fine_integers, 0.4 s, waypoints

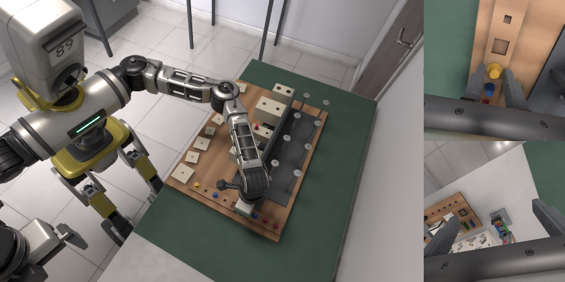R 420 -240 370, 0 0 -100, 0 100 0, 110. L 559 185 51, 0 0 -100, -24 97 0, 28. Base. Camera 671 -102 877, -37 41 -83, 74 67 0
42023,-23986,36991,13,-31415,-8,11000,55895,18500,5055,3733,-31158,47,2809,0,0,0

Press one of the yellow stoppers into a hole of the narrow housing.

42008,-23971,37000,14,-31416,-8,11000,55893,18500,4455,3737,-31169,50,2809,-15,-1,1
